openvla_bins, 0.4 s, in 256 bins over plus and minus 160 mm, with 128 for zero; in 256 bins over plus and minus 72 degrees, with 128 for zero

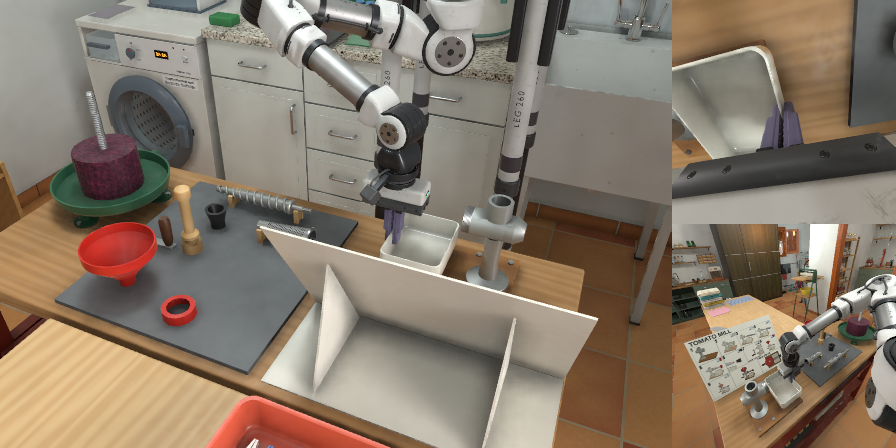R 106 22 1097, -1 81 58, -91 -24 33, 3. Base. Camera 1558, -1 -81 -58

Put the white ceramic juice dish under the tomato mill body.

134 130 130 128 129 128 0 128 128 128
